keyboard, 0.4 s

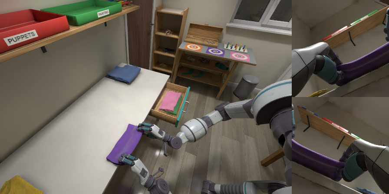R -11 805 531, -91 28 30, -26 -96 13, 3, tips 21 46 152, 28 69 154, 6 69 154. L -98 806 334, -82 29 49, 27 96 -11, 2, tips 21 -45 152, 30 -68 155, 5 -67 155. Base. Camera 1649, 3 68 73, 100 -4 0

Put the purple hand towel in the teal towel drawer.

R> a9 r34 s2 k4 l8 x3 thumb 0 2 -1 middle 0 -1 0 L> a8 r36 s2 k3 l8 x2 thumb 0 -1 -1
